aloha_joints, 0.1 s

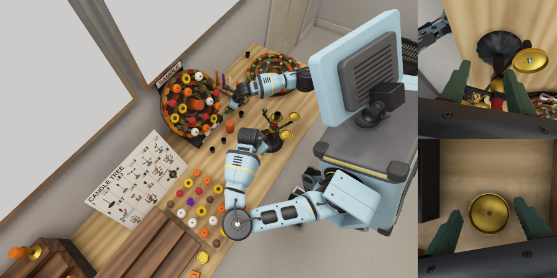R joints 100 6 -84 51 -119 63 35, 702 -35 30, 40 11 -91, 25 -97 -1, 70. L joints 119 57 -85 126 -69 75 -37, 381 153 202, -11 -40 -91, 96 -26 0, 45. Torso joints 413. Base. Camera 229 580 1113, 36 -30 -88, -78 -62 -11
[2.078, 0.987, -1.482, 2.195, -1.212, 1.313, -0.645, 0.41, 1.751, 0.100, -1.459, 0.894, -2.071, 1.099, 0.616, 0.63, 0.413, 0.000, 0.000, 0.000]

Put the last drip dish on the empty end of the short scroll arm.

[2.078, 0.987, -1.482, 2.196, -1.212, 1.313, -0.645, 0.41, 1.733, 0.090, -1.465, 0.870, -2.079, 1.074, 0.611, 0.63, 0.414, 0.000, 0.000, 0.000]
